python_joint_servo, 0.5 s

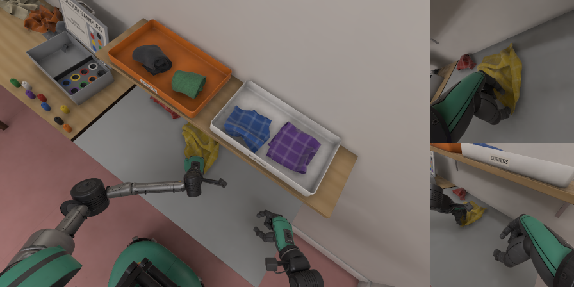R joints 56 68 -46 117 84 -48 28, 507 -147 204, -4 48 -88, 93 34 14, 16, tips 15 25 124, 15 68 125, 6 43 74, -10 40 66, -22 39 59. L joints 52 28 -56 95 13 -94 80, 570 141 32, 1 1 -100, -84 -54 -1, 18, tips 13 -24 124, 16 -70 126, 6 -43 74, -10 -40 65, -21 -39 60. Torso joints 221. Base. Camera 322 3 978, 38 15 -91, 58 -81 11
right.servo_j([0.972, 1.185, -0.797, 2.043, 1.470, -0.837, 0.488])
right.gripper.move(0.016)
right.move_thumb(0.015, 0.025, 0.124)
right.move_index(0.015, 0.068, 0.125)
right.move_middle(0.006, 0.043, 0.074)
right.move_ring(-0.010, 0.040, 0.066)
right.move_little(-0.022, 0.039, 0.059)
left.servo_j([0.907, 0.488, -0.973, 1.661, 0.225, -1.637, 1.391])
left.gripper.move(0.018)
left.move_thumb(0.013, -0.024, 0.124)
left.move_index(0.016, -0.070, 0.126)
left.move_middle(0.006, -0.043, 0.074)
left.move_ring(-0.010, -0.040, 0.065)
left.move_little(-0.021, -0.039, 0.060)
torso.move(0.221)
base.move(0.000, 0.000, 0.000)

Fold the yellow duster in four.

right.move_thumb(0.014, 0.025, 0.124)
right.move_middle(0.006, 0.044, 0.075)
right.move_little(-0.021, 0.039, 0.060)
left.servo_j([0.890, 0.497, -0.977, 1.668, 0.217, -1.626, 1.399])
left.gripper.move(0.017)
left.move_thumb(0.015, -0.024, 0.124)
left.move_index(0.016, -0.069, 0.126)
left.move_middle(0.006, -0.044, 0.074)
left.move_ring(-0.010, -0.040, 0.066)
left.move_little(-0.021, -0.040, 0.060)
